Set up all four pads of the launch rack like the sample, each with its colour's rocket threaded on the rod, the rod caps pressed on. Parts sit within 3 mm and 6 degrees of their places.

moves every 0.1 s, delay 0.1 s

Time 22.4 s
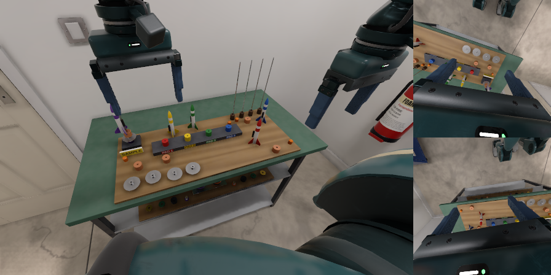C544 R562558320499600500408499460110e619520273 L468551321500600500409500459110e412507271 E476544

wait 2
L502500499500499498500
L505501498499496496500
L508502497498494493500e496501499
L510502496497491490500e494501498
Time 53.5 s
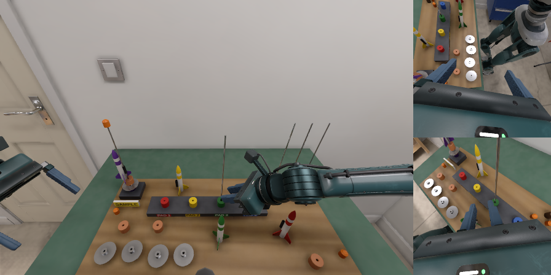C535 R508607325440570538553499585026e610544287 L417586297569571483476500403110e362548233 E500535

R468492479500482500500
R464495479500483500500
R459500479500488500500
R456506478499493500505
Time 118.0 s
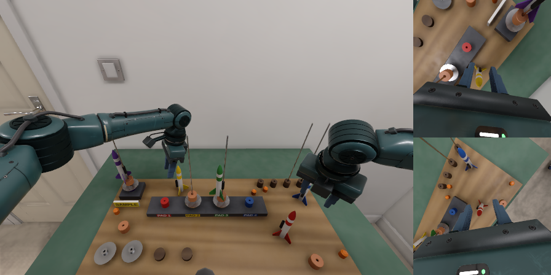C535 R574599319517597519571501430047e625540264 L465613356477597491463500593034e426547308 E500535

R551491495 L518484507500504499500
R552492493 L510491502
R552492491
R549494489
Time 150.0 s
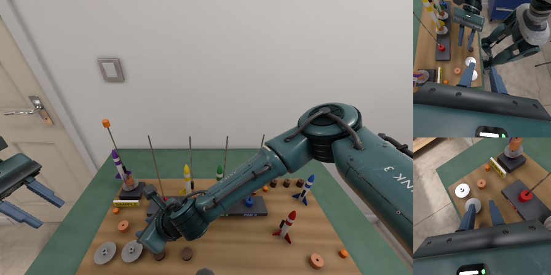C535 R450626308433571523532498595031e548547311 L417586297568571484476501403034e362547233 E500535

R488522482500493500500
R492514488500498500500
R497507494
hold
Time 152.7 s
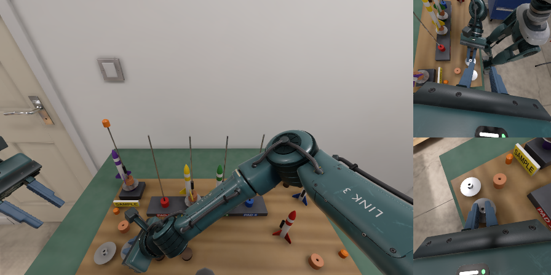C535 R440637305432571520526498596015e539555309 L417586297568571484476501403034e362547233 E500535

R526471512500518500500
R534467515500525500500
R539465517500528500500
R541464517500528500500e525487502
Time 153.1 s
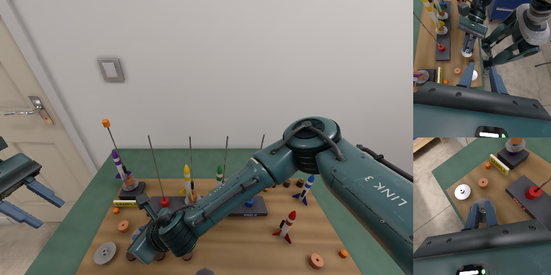C535 R452624310441570539553499584015e549549311 L417586297568571484476501403034e362547233 E500535

R541464516500527500500
R542463516500527500500
R543463515500527500500
R544464514500527499500
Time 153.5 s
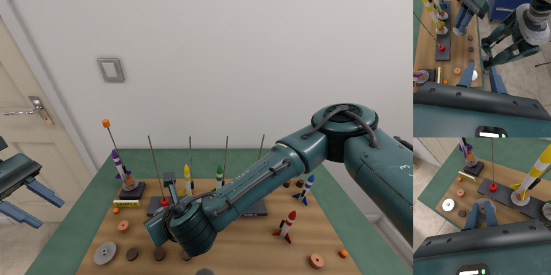C535 R470608316460570559583500557015e559542311 L417586297568571484476501403034e362547233 E500535

R544464513500527499500
R544464512500527500500
R545464511500528500500
R546464510500529499500
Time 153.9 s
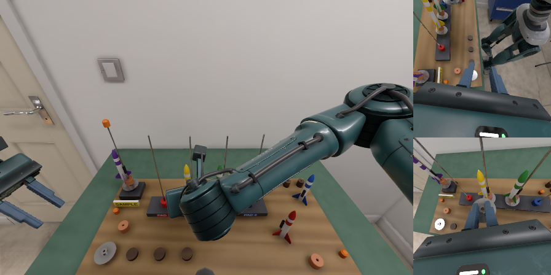C535 R489592322486570570598500520015e566533309 L417586297568571484476501403034e362547233 E500535

R546464508500531499500e511471491
R547465507500531500500e510456484
R547465506500529500500e513448477
R546465505500527499500e515450473
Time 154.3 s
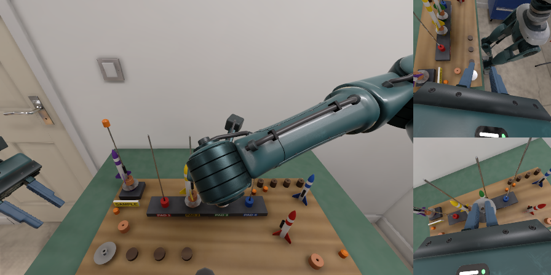C535 R510576325517570569597501476015e573516302 L417586297568571484476501403034e362547233 E500535

R542467504499520500500e520462472
R537470505500513500500e527478476
R528478504500507500500e524491483
R517487503e516497490
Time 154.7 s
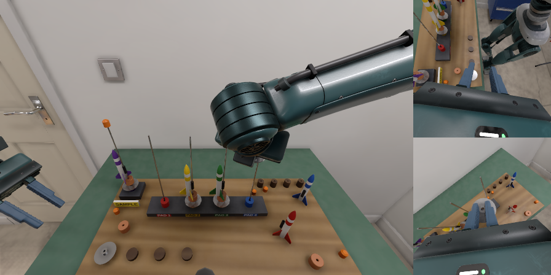C535 R527563327534571562587501451015e583505292 L417586297568571484476501403034e362547233 E500535

R507494502
R502498501
hold
hold
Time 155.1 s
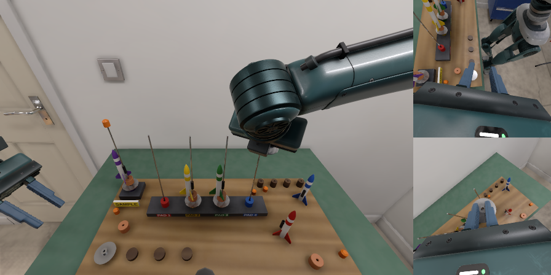C535 R530560327534571562587501451015e585505291 L417586297568571484476501403034e362547233 E500535

R501500505
R503501512
R506502522
R508502528
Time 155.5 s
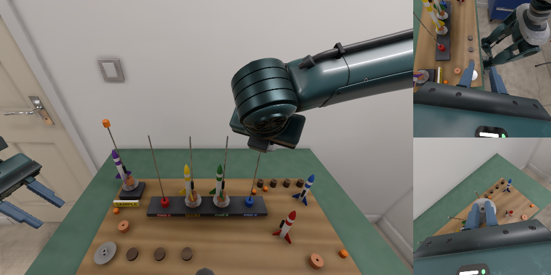C535 R532561333534571562587501451015e586507292 L417586297568571484476501403034e362547233 E500535

R508502527
R507501521
R504500514
R502500508
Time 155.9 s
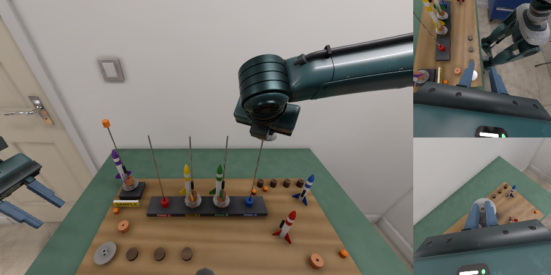C535 R535561342535571562587501451015e588510292 L417586297568571484476501403034e362547233 E500535

R501500504
R501500502
R500502501
R500505500
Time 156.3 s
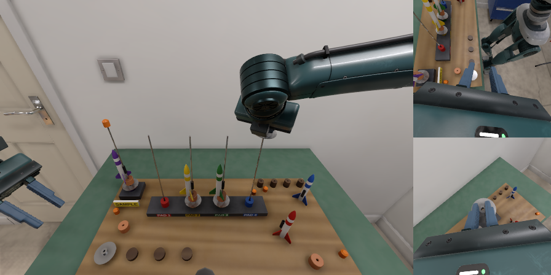C535 R535561343534571562587501451015e588510292 L417586297568571484476501403034e362547233 E500535

R500506500
R500506500
hold
hold
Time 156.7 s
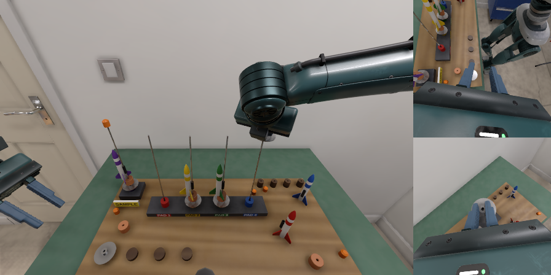C535 R535564344534571562587501451015e588511293 L417586297568571484476501403034e362547233 E500535

hold
R500506500
R500514499e497502503
R500527498
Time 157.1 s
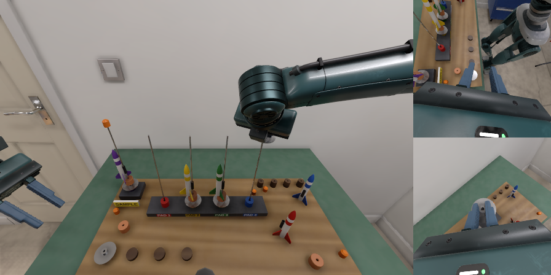C535 R535568343535570562587501451015e588512294 L417586297568571484476501403034e362547233 E500535

R499538497
R500547495
R500550495
R500551497
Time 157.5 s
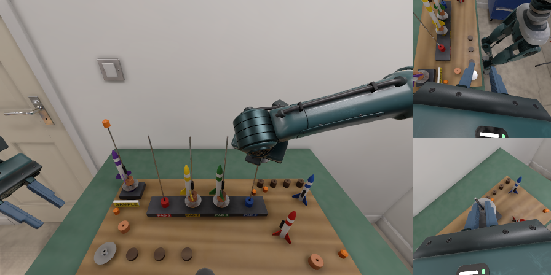C535 R535589342535570562587500451015e586521299 L417587297568571484476501403034e362547233 E500535

R500552498e490525513
R500551499
R499551500
R500551500
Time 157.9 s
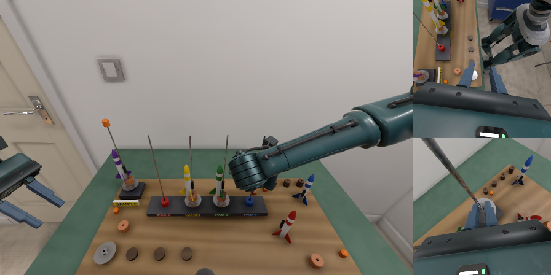C535 R535608342535570562587500451015e581532305 L417586297568571484476501403034e362547233 E500535

R500550500
R500544499
R500537499
R500525500e499523501 Le500499500
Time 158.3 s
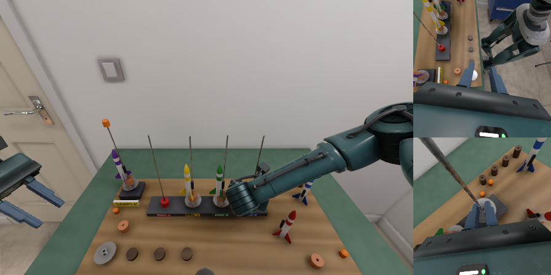C535 R535628342535570562587500451015e577545308 L417586297568571484476501403034e362547233 E500535

R500514500e503517499
Re502508499
hold
R500501500
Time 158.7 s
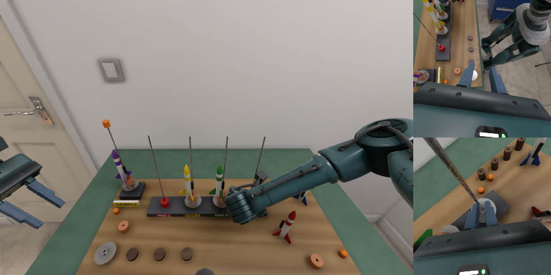C535 R535632342535570562587500451015e577550308 L417587297568571484476501403034e362547233 E500535

hold
R500501500500500500516
hold
R500501500
hold
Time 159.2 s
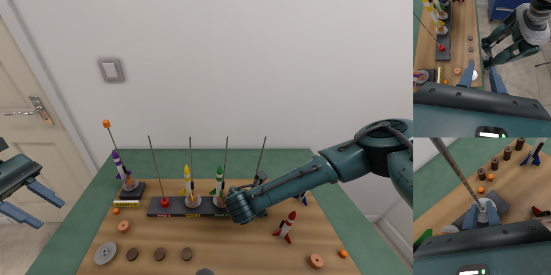C535 R535632342535570562587500451030e577550308 L417587297568571484476501403034e362547233 E500535

R500500499
R498497496
R496491491
R492483485499499501500
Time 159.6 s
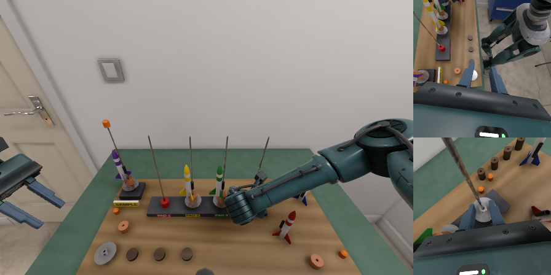C535 R534631341535570562587500451031e577550308 L417587297568571484476501403034e362547233 E500535

R492478481498497501500
R498479481494490503500
R507484483488482505500
R523489488484476505500
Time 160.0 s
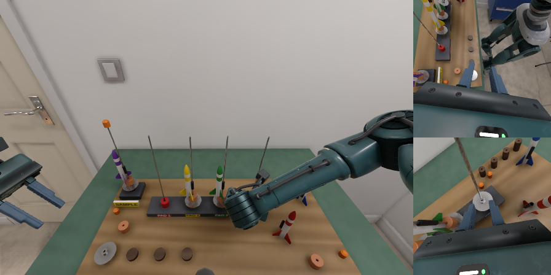C535 R533623333526575560592500461031e586542304 L417587297568571484476501403034e362547233 E500535

R535492494482473504500
R539495503482474503500
R539498512483476501503
R536502521484478500500e525498472
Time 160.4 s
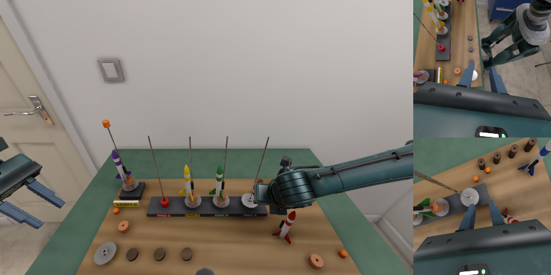C535 R548620332502590544600499497032e610533285 L417587297568571484476501403034e362547233 E500535

R532506529486479499500e515514486
R523513535490483498500e502523503
R512520538494489498500e489521517
R499524537497495499500e479518526
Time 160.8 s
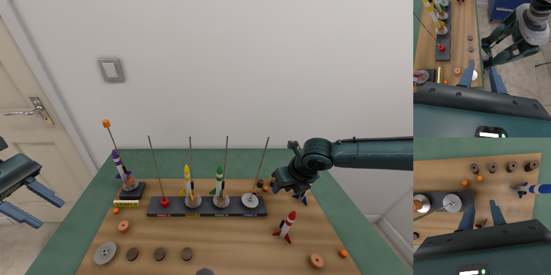C535 R560623345494596526597500524034e611540285 L417586297568571484476501403034e362547233 E500535

R490525534e474515528
R488520525
R490514516
R494506507
